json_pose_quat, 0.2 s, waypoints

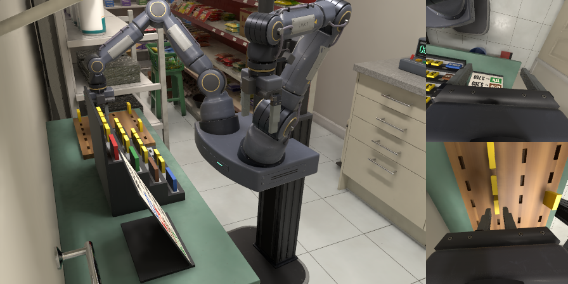R 464 -389 98, -1 0 -100, -99 10 1, 26. L 241 359 331, 0 0 -100, 0 100 0, 110. Base. Camera 788 1098 724, -44 -78 -45, -87 49 0
{"right": {"position": [0.464, -0.389, 0.098], "rotation": [0.001, 0.669, -0.743, -0.003], "gripper": 0.026}, "left": {"position": [0.241, 0.359, 0.331], "rotation": [0.001, 0.000, -1.000, 0.000], "gripper": 0.110}, "base": [0.000, 0.000, 0.000]}

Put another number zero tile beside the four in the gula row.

{"right": {"position": [0.465, -0.390, 0.089], "rotation": [0.000, 0.667, -0.745, 0.000]}, "left": {"position": [0.240, 0.360, 0.331]}}
